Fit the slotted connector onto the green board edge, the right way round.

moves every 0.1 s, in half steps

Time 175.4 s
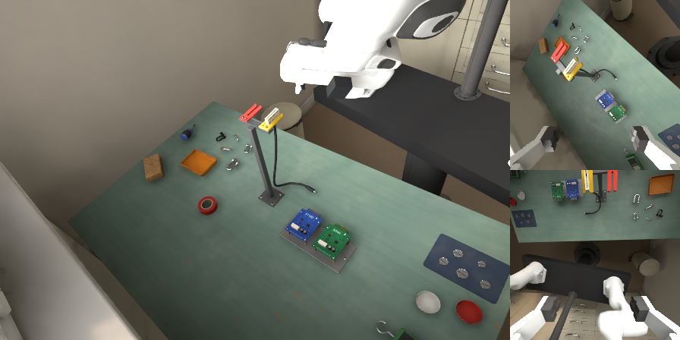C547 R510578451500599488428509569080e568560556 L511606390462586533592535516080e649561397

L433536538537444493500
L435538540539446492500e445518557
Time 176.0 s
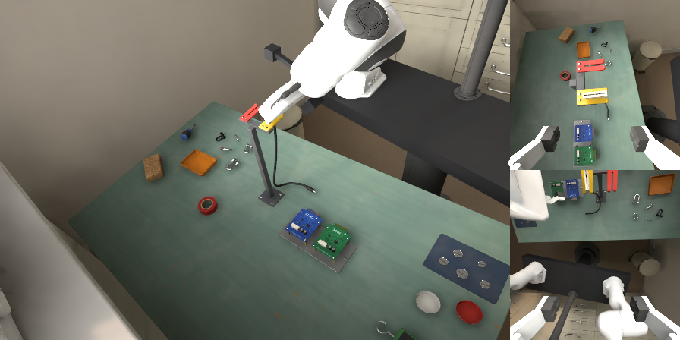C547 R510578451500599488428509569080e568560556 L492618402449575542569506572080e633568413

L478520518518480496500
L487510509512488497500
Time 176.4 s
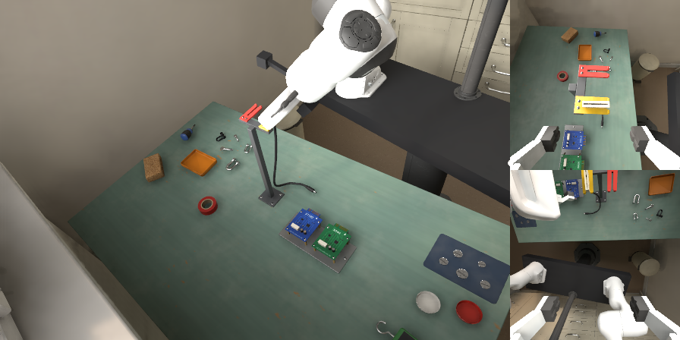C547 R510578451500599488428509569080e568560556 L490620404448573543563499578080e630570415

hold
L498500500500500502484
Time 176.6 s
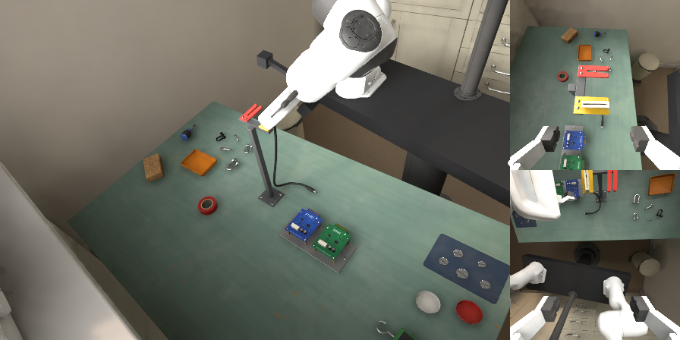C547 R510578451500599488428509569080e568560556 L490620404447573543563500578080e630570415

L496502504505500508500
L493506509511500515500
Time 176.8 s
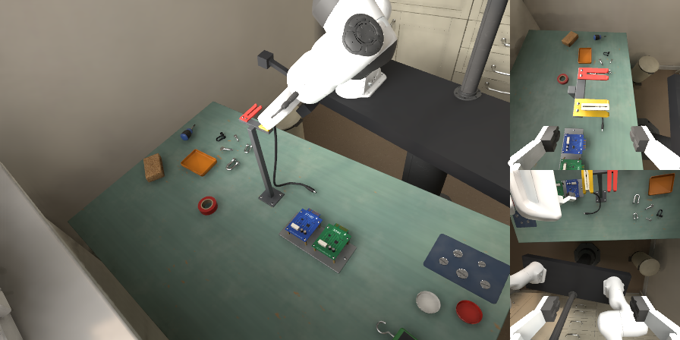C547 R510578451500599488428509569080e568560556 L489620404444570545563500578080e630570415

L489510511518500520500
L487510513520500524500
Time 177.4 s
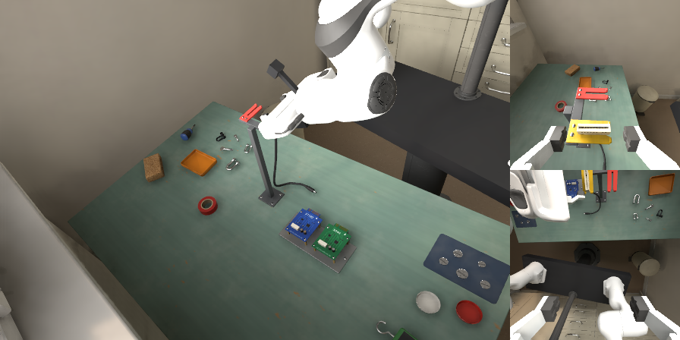C547 R510578451500599488428509569080e568560556 L485624409429539558563500577064e629570413

L491512511520500524500
L491514509522500524500
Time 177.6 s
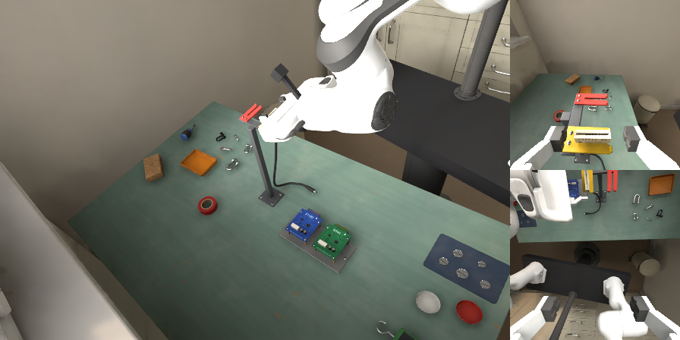C547 R510578451500599488428509569080e568560556 L484626410425528561563500578064e627571413

L491514509522500524500e480512506
L493514509520500524500
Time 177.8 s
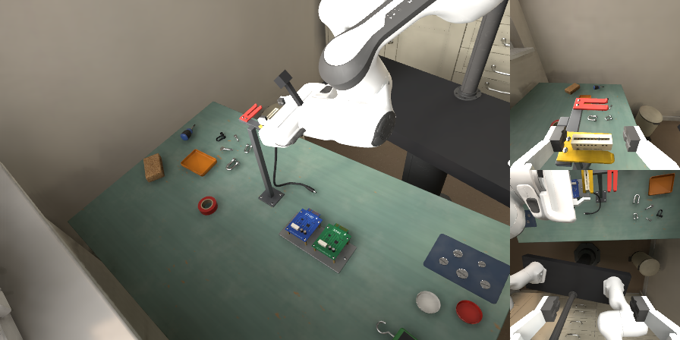C547 R510578451500599488428509569080e568560556 L483627411423516562563500578064e625572413

L495514507518500522500
L496514502518500518500
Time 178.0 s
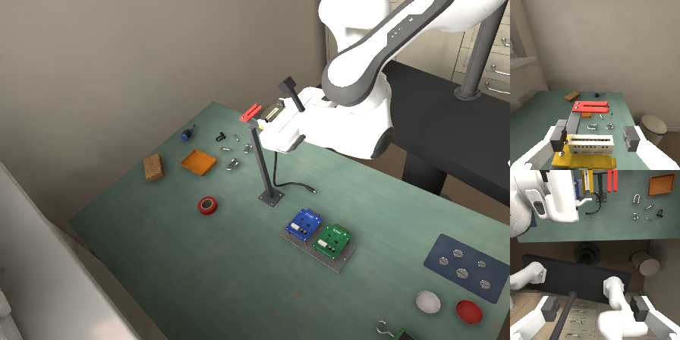C547 R510578451500599488428509569080e568560556 L482629411422505563563500578064e623574413

L498510502511500511500
L500508502
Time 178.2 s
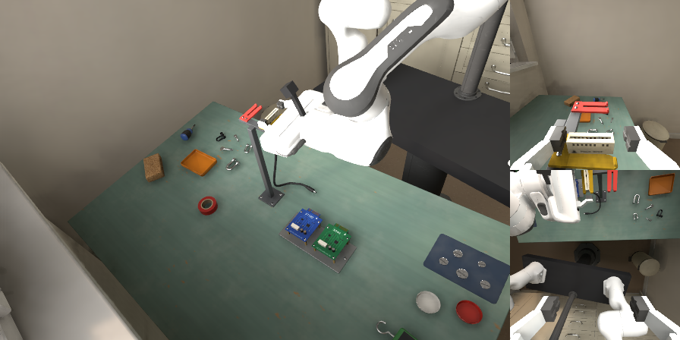C547 R510578451500599488428509569080e568560556 L482630412422500563563500578064e622575413

L500502500
hold
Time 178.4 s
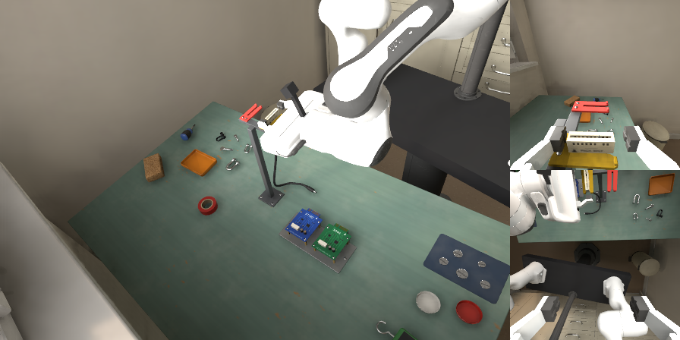C547 R510578451500599488428509569080e568560556 L482630412422500563563500578064e621575413

L500500500500502500460
L500500500500500502460
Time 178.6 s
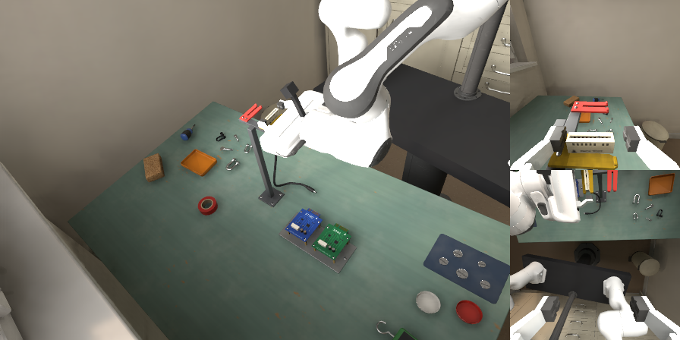C547 R510578451500599488428509569080e568560556 L482630412423500563563500577064e621575413

L500502500500500500460
L500500502500500500460
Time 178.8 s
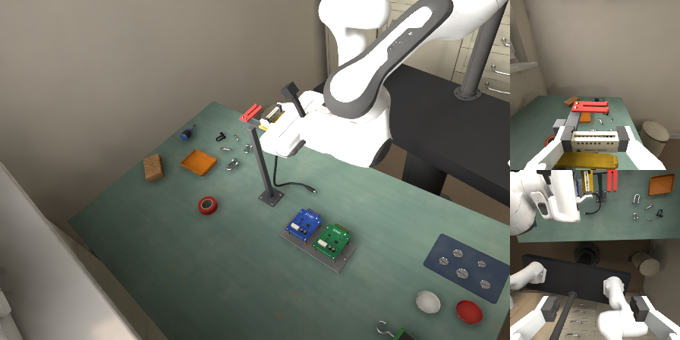C547 R510578451500599488428509569080e568560556 L482630412423500563563500577044e621575413

L500500500500500500490
L500500500500500500490
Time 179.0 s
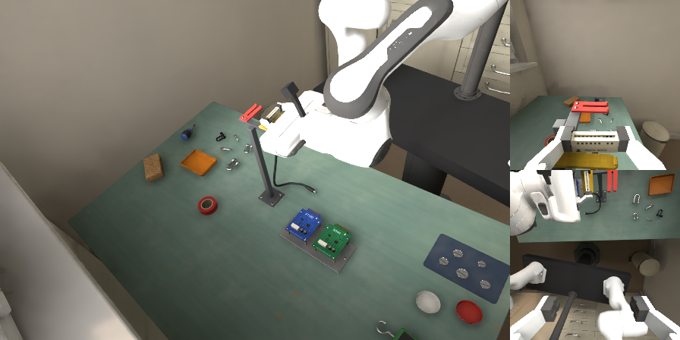C547 R510578451500599488428509569080e568560556 L482630412423500563563500577044e621575413

L500500500500500500490
hold
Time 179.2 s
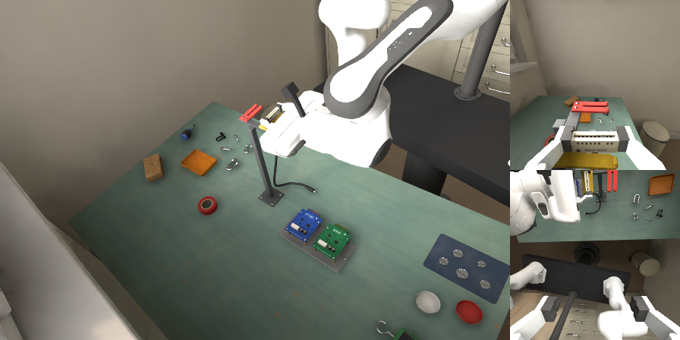C547 R510578451500599488428509569080e568560556 L482630412422500563563500578044e621575413

hold
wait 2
L505492506
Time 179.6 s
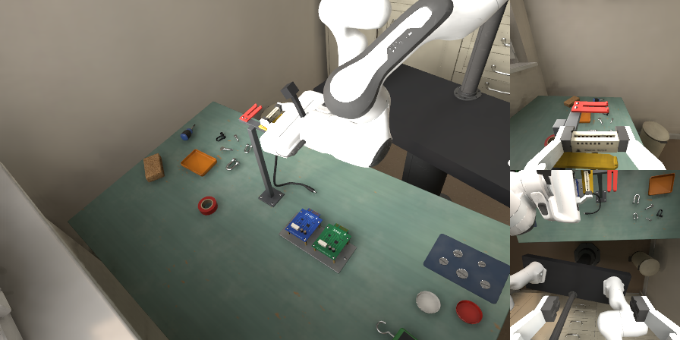C547 R510578451500599488428509569080e568560556 L482630412422500563563500578044e621575413

L511482513
L524482526
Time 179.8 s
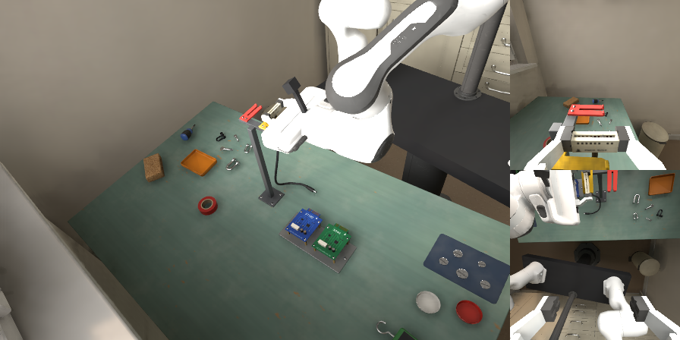C547 R510578451500599488428509569080e568560556 L484628414422500563563500578044e623574413

L535490535500498496500
L549496530501492488500
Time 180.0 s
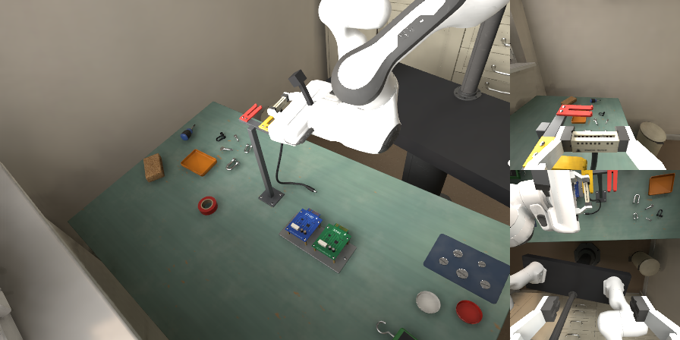C547 R510578451500599488428509569080e568560556 L489627418421501562562498579044e627571412

L558500517500486478500
L556510495501482472500
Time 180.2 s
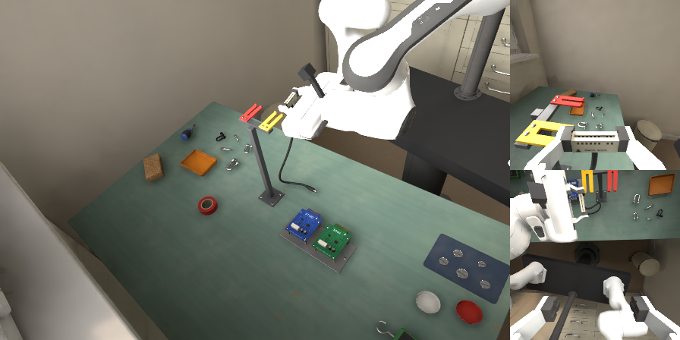C547 R510578451500599488428509569080e568560556 L495627419418508556556492583044e635567410

L544520480501482470500
L534532471501482470500
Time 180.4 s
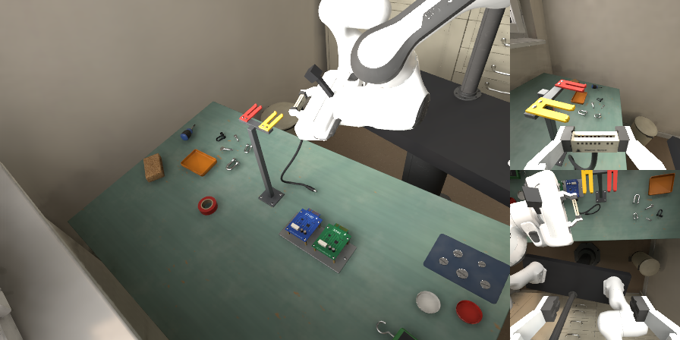C547 R510578451500599488428509569080e568560556 L500630416415517550548485586044e640564407

L529540469501480470500
L525544468501478470500
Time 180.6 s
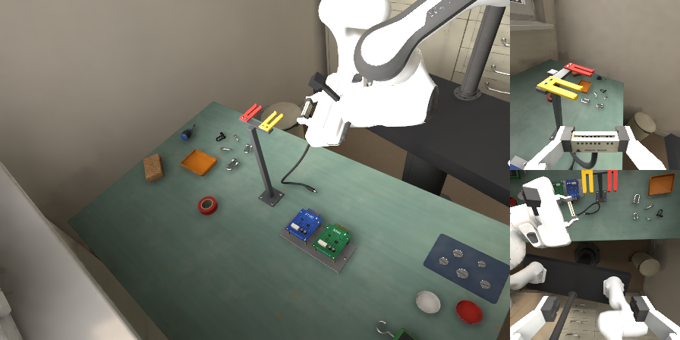C547 R510578451500599488428509569080e568560556 L503635413414527544539479590044e642563406

L521546468501478468500
L519548470501480468500
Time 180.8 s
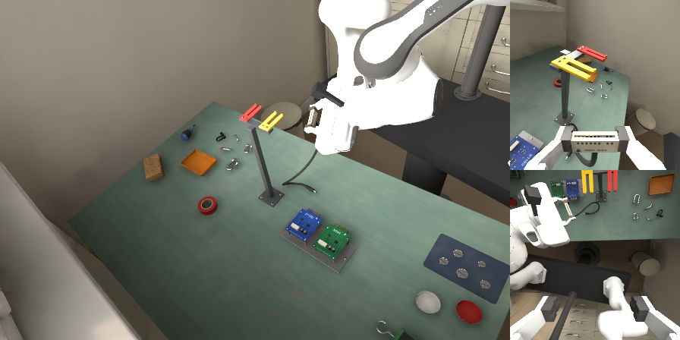C547 R510578451500599488428509569080e568560556 L506640409415537537529474592044e643563406

L519550470501480470500
L519550468501478470500
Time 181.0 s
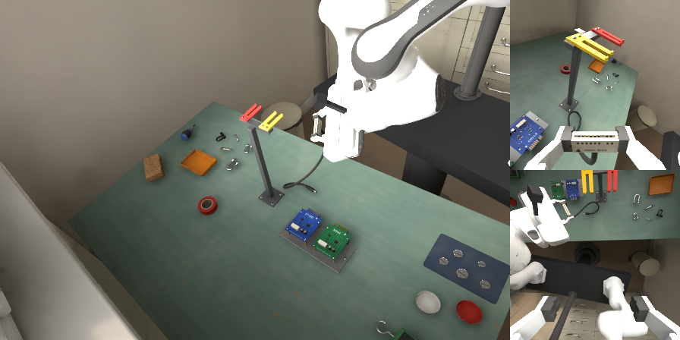C547 R510578451500599488428509569080e568560556 L508645406417546531518471594044e642564407

L519550468501478470500
L519550470501478470500
